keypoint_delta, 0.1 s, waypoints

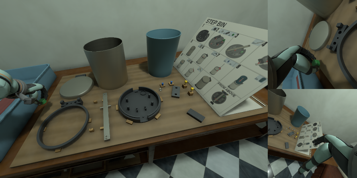R 265 38 99, 0 100 0, 25 0 97, 81, tips 13 -10 103, 18 89 104, 3 90 105. L -439 315 308, -31 95 0, 0 0 -100, 19, tips 13 -24 104, 18 -56 105, 3 -56 105. Base. Camera 1203, -6 67 74, 100 9 0

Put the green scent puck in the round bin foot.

R501500500499500501499500501 L568450499496500537512500507t501488497i500508498m500504499 B500500500
